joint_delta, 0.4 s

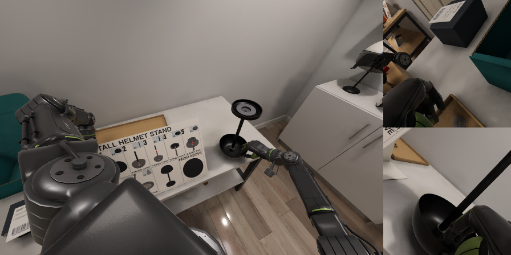R joints 48 5 -49 45 93 -47 -72, 571 69 49, 9 35 -93, 25 90 36, 0, tips 13 38 124, 22 50 124, 6 52 126, -10 43 56, -22 41 51. L joints 60 84 -131 46 136 -79 163, 73 681 33, 0 0 -100, 77 64 0, 19, tips 16 -23 106, 17 -71 107, 6 -44 74, -10 -41 66, -22 -39 60. Torso joints 464. Base. Head 37 46. Camera 87 52 673, 55 41 -73, 60 -80 0

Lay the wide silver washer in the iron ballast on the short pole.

R500501500501500500501501t501512496i499493496m500495497r500500500l500500500 L477488499487528510490499t500500500i500500500m500500500r500500500l500500500 B500500500
